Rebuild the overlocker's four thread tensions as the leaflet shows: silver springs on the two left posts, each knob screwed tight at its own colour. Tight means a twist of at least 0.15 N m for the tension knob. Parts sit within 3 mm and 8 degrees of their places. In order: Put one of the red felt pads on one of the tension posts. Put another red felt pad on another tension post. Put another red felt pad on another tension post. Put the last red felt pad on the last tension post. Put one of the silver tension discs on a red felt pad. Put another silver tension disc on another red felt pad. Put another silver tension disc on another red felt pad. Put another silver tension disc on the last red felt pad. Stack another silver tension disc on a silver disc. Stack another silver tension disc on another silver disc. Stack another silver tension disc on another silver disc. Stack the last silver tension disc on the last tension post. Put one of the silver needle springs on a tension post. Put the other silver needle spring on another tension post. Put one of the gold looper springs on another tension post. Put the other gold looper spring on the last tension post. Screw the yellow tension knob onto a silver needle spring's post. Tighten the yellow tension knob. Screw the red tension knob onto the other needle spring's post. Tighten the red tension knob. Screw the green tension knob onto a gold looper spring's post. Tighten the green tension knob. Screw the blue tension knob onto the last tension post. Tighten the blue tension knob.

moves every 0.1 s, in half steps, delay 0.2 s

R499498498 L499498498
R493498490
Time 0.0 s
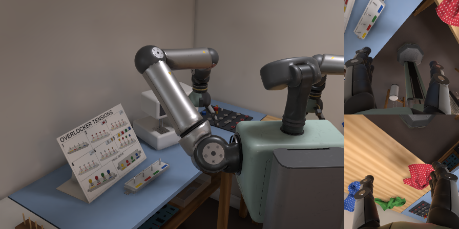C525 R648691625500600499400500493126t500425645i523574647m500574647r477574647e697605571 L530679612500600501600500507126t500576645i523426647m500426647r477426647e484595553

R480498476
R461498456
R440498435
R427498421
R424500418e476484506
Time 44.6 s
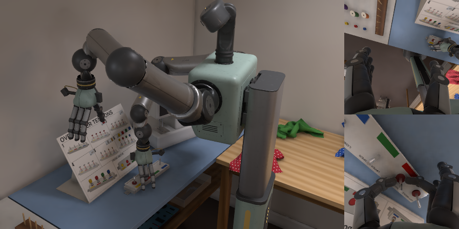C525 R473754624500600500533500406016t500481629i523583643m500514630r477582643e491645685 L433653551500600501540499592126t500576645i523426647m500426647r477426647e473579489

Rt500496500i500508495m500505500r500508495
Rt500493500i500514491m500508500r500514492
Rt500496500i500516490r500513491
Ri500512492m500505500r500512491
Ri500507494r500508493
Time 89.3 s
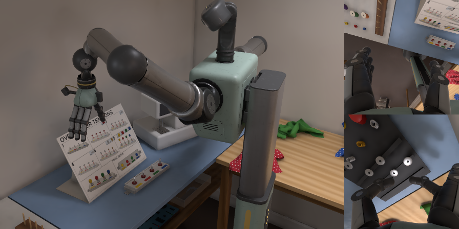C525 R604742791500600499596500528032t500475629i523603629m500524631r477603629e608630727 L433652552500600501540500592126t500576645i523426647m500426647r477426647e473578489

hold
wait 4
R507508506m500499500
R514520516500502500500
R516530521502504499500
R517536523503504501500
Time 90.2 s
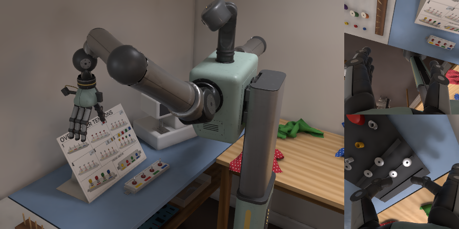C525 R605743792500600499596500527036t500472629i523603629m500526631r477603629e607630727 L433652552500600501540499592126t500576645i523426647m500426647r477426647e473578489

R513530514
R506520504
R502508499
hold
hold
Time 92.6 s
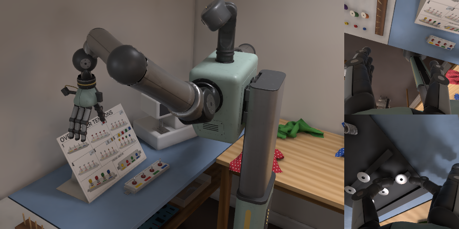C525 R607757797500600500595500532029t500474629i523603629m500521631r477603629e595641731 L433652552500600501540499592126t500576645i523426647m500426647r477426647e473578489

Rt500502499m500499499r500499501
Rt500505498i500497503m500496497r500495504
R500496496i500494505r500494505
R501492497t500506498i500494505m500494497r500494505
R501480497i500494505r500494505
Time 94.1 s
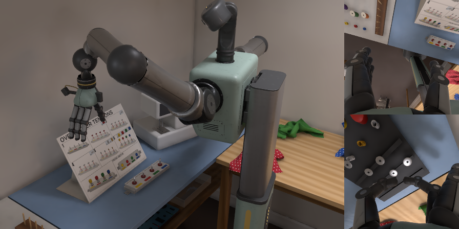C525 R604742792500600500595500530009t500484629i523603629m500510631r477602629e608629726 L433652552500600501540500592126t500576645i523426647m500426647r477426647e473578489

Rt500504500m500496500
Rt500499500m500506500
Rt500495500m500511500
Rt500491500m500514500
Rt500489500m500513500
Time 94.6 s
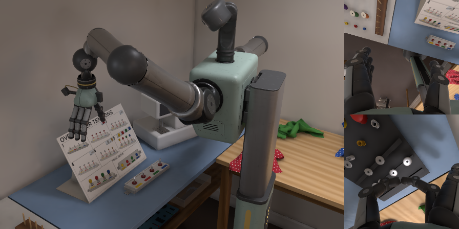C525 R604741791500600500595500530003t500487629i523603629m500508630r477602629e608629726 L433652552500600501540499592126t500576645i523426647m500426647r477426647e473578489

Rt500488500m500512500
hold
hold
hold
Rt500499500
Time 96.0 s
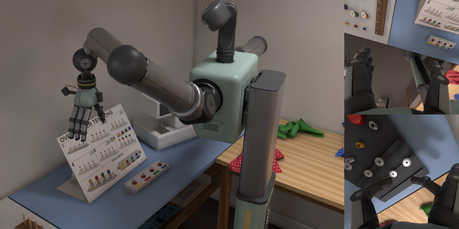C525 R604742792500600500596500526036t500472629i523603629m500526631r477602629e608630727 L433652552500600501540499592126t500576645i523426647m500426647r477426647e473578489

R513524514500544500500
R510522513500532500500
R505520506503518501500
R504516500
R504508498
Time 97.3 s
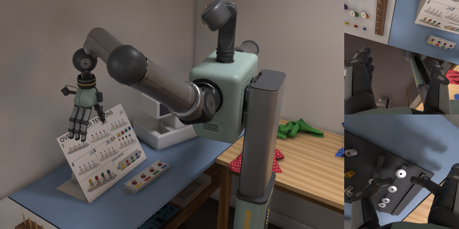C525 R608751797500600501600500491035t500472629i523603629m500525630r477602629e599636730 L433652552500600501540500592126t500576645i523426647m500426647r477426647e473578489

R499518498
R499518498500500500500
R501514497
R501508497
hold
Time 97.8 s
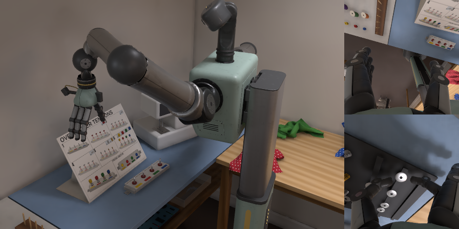C525 R607756797500600500600500491035t500472629i523603629m500525630r477602629e597639731 L433652552500600501540499592126t500576645i523426647m500426647r477426647e473578489

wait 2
Rt500504500m500497500
R501498497t500505500m500495500
Rm500495500
Rt500504500m500495500
Rm500495500
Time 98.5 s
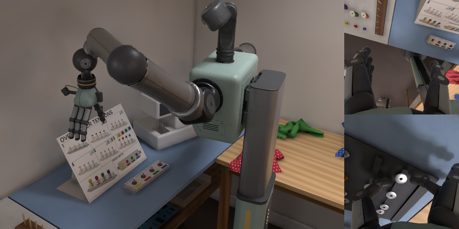C525 R607757797500600500600500491031t500474629i523603629m500523630r477602629e596640731 L433652552500600501540499592126t500576645i523426647m500426647r477426647e473578489

Rt500503500m500495500
Rt500503500m500495500
Rt500504500m500495500
Rt500499500m500499500
Rt500501498i500499501m500497498r500498502
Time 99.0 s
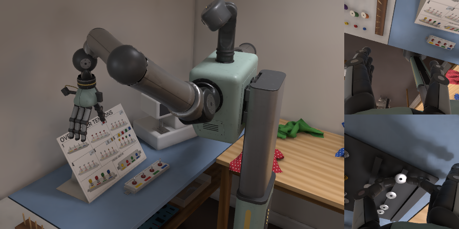C525 R608757797500600500600500491019t500479630i523603629m500516631r477602629e596640731 L433652552500600501540499592126t500576645i523426647m500426647r477426647e473578489

Rt500502498i500495504m500495497r500495504
Ri500493506r500494505
Rt500504499i500493505m500495498r500494505
Ri500494505r500494505
Ri500493505r500493505
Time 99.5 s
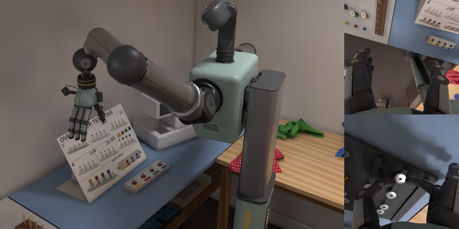C525 R607757797500600500600500491018t500479629i523598633m500515630r477598633e596640731 L433652552500600501540500592126t500576645i523426647m500426647r477426647e473578489

Ri500493504r500493504
Ri500496503r500493504
R501496497i500496502r500493504
R501492497i500496502
R501482497i500499501r500495503
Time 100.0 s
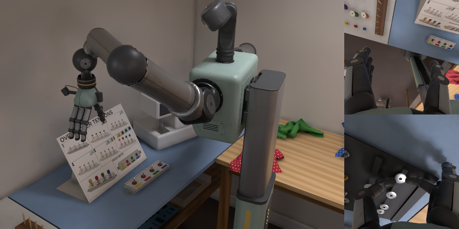C525 R607756797500600500600500491018t500479629i523590639m500515630r477588639e596640731 L433652552500600501540499592126t500576645i523426647m500426647r477426647e473578489

R499466498i500497501
R494446487
R482426469i500500499
R467428442i500498501
R450446417
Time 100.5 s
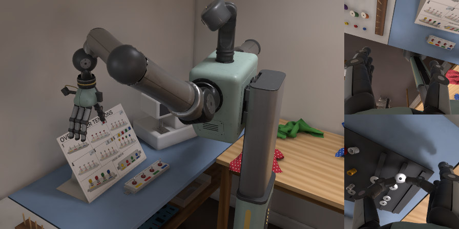C525 R606748795500600501600500491018t500479629i523584642m500515630r477583643e601635730 L433652552500600501540500592126t500576645i523426647m500426647r477426647e473578489

R439464403
R434472398
R432476397
R433476399e533488472
R434476398e530496473
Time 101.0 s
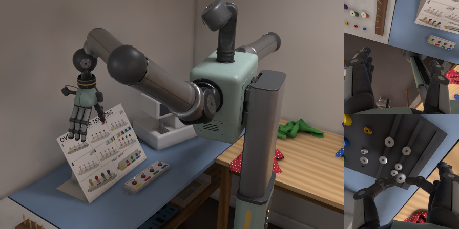C525 R591736772500600501600500491018t500479629i523582643m500515630r477583643e621623718 L433652552500600501540500592126t500576645i523426647m500426647r477426647e473578489

R436476397e519496483
R435478395e509496491
R434482396
R434490398e491508509
R433494399e480516518
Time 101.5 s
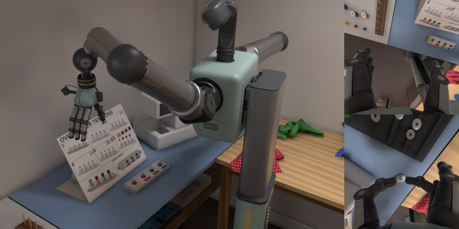C525 R573730744500600501600500491018t500479629i523582643m500515630r477583643e628620712 L433652552500600501540500592126t500576645i523426647m500426647r477426647e473577489

R428496403
R422498406
R417498412
R411500415498498501500
R408500418
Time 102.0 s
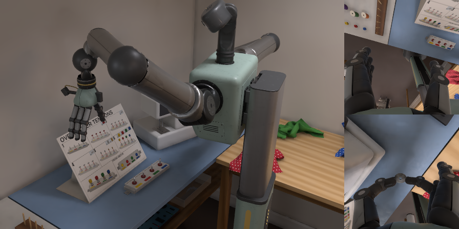C525 R553729717500600501600500491018t500479629i523582643m500515630r477583643e620624719 L433652552500600501540500592126t500576645i523426647m500426647r477426647e473578489

R408500418498500501500e371540554
R410498418e358536544
R411498415
R417498412e336522517
R422498404e323496501
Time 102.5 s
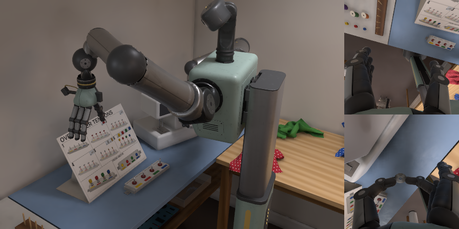C525 R528729695500600500600500492018t500479629i523582643m500515630r477583643e588634734 L433653552500600501540500592126t500576645i523426647m500426647r477426647e473578489

R425498402e316470482
R427498401e317456459
R430500402e331456442
R431502400e348466426
R431506400498498501500e370492420
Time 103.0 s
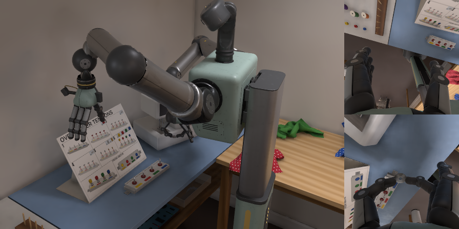C525 R504729667500600501600500492018t500479629i523582643m500515630r477583643e531629727 L433653552500600501540500592126t500576645i523426647m500426647r477426647e473578489

R432510401e391510418
R432514403
R433514405
R432516403
R433518405
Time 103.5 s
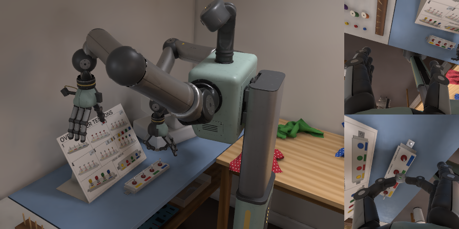C525 R484732640500600501600500492018t500479629i523582643m500515630r477583643e501631703 L433653551500600501540499592126t500576645i523426647m500426647r477426647e473578489

R435516409
R440516415
R452520432e468512424
R464524450
R477526469
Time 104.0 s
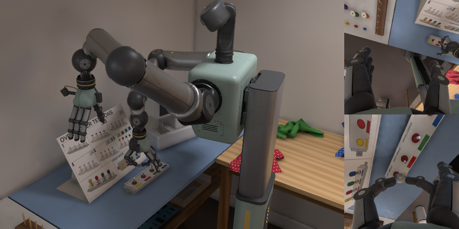C525 R467738616500600501600500492018t500479629i523582643m500515630r477583643e487636679 L433653551500600501540499592126t500576645i523426647m500426647r477426647e473578489

R492524488
R501516497
hold
hold
R503498501
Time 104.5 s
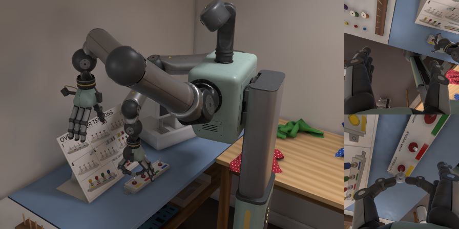C525 R464743611500600500600500492018t500479629i523582643m500515630r477583643e486639673 L433653551500600501540499592126t500576645i523426647m500426647r477426647e473578489

L503498501
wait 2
R504500505
hold
R503498503
hold
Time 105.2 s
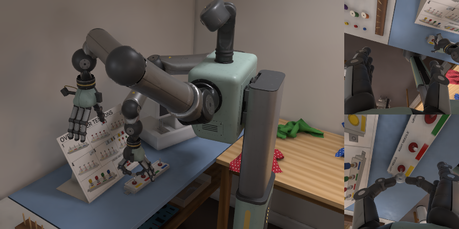C525 R464743612500600500600500492018t500479629i523582643m500515630r477583643e486639674 L433653551500600501540499592126t500576645i523426647m500426647r477426647e473578489

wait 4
R503500501
R504504500
R504506500
R503506501
R503506501
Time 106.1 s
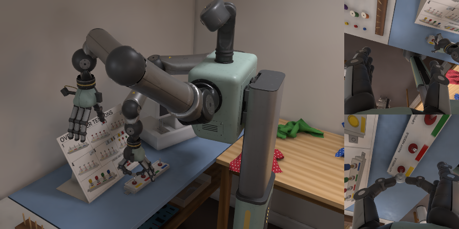C525 R464744612500600500600500492018t500479629i523582643m500515630r477583643e486640674 L433653551500600501540499592126t500576645i523426647m500426647r477426647e473578489

R503504501
R503504501500500500500
R501504502
R501504502
R503506501
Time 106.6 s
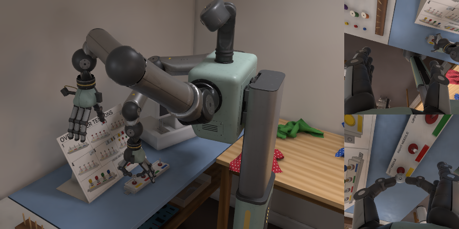C525 R465746612500600500600500492018t500479629i523582643m500515630r477583643e486641674 L433653551500600501540499592126t500576645i523426647m500426647r477426647e473578489

R503508501
R503510501
R503510501
R503508501
R503508501
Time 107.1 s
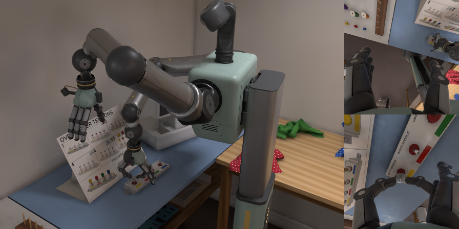C525 R464748612500600500600500492018t500479629i523582643m500515630r477583643e486642673 L433653551500600501540499592126t500576645i523426647m500426647r477426647e473578489

R503508501
R503510501
R503510501
R503508501
R503508501
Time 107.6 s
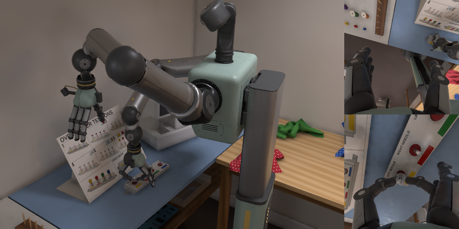C525 R464751612500600500600500492018t500479629i523582643m500515630r477583643e486645672 L433653551500600501540499592126t500576645i523426647m500426647r477426647e473578489

R503508501
R503504501
hold
R503500501
hold
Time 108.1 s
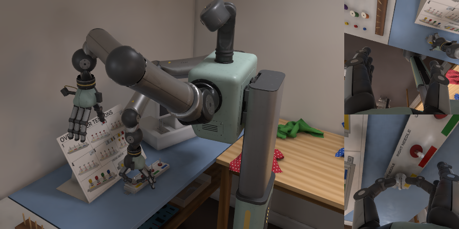C525 R465753612500600500600500492018t500479629i523582643m500515630r477583643e486646672 L433653551500600501540499592126t500576645i523426647m500426647r477426647e473578489

hold
Rt500502499m500496499
Rt500501500m500499500
R503498501t500499500m500501500
hold
Rt500498500m500502500
Rt500496500i500508495m500505500r500508495
Rt500494500i500513492m500508500r500513492
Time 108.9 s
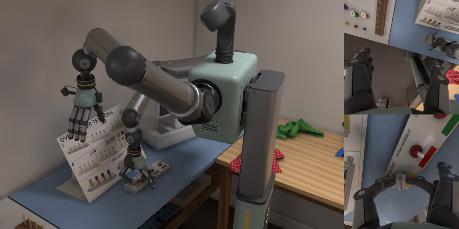C525 R465753612500600500600500492018t500479629i523582643m500515630r477583643e486646672 L433653551500600501540499592126t500576645i523426647m500426647r477426647e473578489

Rt500494500i500515490m500509500r500516490
Rt500497500i500513491m500506500r500512491
Rr500507494
Ri500505496r500504496
Ri500502498
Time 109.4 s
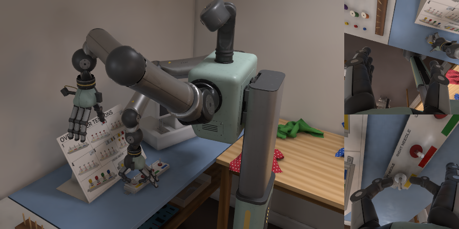C525 R465753612500600500600500492033t500473629i523597634m500524631r477598633e486646672 L433653551500600501540499592126t500576645i523426647m500426647r477426647e473578489

Rr500502499
hold
R503494501i500503498
R503478501
R503458503i500502498
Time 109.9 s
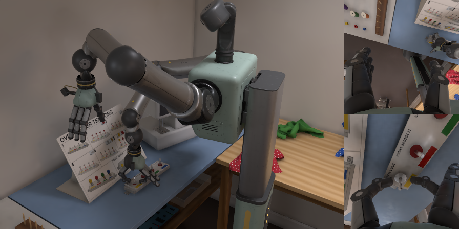C525 R465753612500600500600500492034t500473629i523600632m500525631r477603629e486646672 L433653551500600501540499592126t500576645i523426647m500426647r477426647e473578489

R514434516
R526420534
R548436562
R565460587
R572476597e550474596
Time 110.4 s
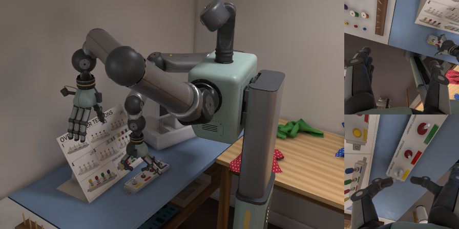C525 R468738617499600500600501492034t500473629i523603629m500525631r477602629e487638679 L433653551500600501540499592126t500576645i523426647m500426647r477426647e473578489

R573480599e558472595
R575480598
R574480596
R575482598
R572486597
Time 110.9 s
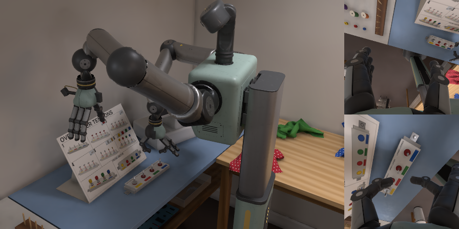C525 R487732644499600500600501492034t500473629i523603629m500525631r477602629e502630705 L433653551500600501540499592126t500576645i523426647m500426647r477426647e474579489

R574490601e614484578
R576494600
R573498599
R575500598
R577498597
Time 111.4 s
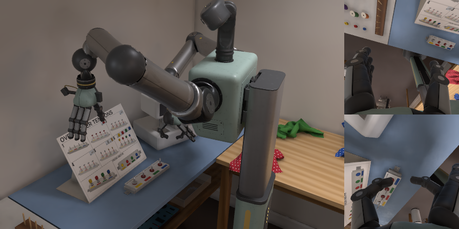C525 R507729671500600500600500492034t500473629i523603629m500525631r477602629e533626728 L433653552500600501540499592126t500576645i523426647m500426647r477426647e473577489

R580498595502500499500
R584498589
R591500586
R593500579
R594500576
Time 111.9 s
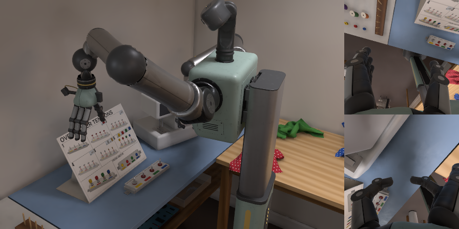C525 R529729696500600500600500493034t500473629i523603629m500525631r477602629e580629735 L433652552500600501540499592126t500576645i523426647m500426647r477426647e473578489

R594500578e631504436
R594500578e604482438
R589498585e581472446
R582498590e561480451
R576498595e544492462
